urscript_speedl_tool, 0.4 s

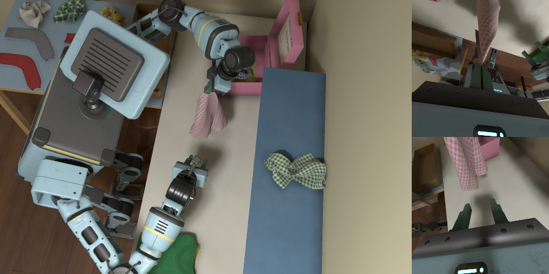R -40 1406 595, 25 60 76, 95 -1 -30, 43. L -2 1244 788, -46 89 4, -6 1 -100, 2. Base. Camera 2399, -1 90 44, 100 1 0

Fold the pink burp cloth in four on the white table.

speedl(in_tool([0.025, -0.036, 0.042, -0.35, 0.09, 0.23]), a=5) # right
rq_move(168) # right
speedl(in_tool([0.000, 0.000, 0.000, 0.00, 0.00, 0.00]), a=5) # left
rq_move(255) # left
set_base([0.000, 0.000, 0.000])
